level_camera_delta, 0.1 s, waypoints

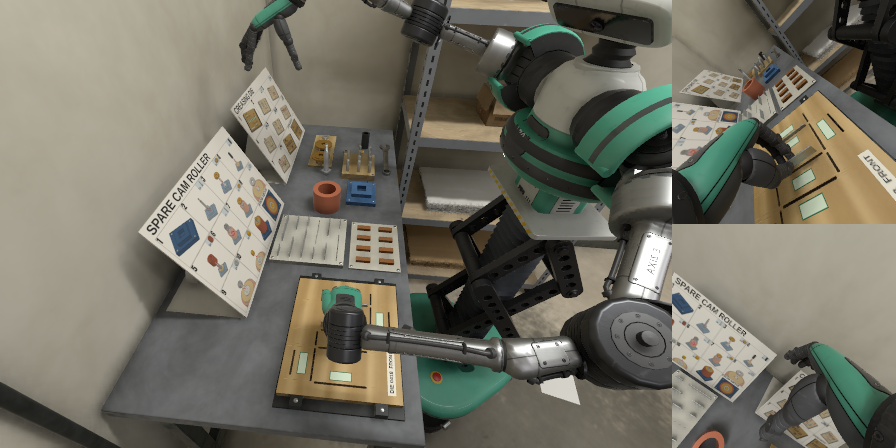R -141 224 784, 3 100 -1, -100 3 1, 96, tips 15 -12 123, 21 106 124, 4 106 125, -13 107 122, -28 104 102. L 39 593 336, -5 99 10, -8 9 -99, 0, tips 15 -39 124, 23 -52 125, 5 -51 125, -11 -43 56, -22 -42 51. Base. Camera 657, 2 68 73, 100 -3 0

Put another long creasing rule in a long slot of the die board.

R500500500500500500500 L500509499499500500500t502486494i498508497m500508496r500500500l501501500 B500500500
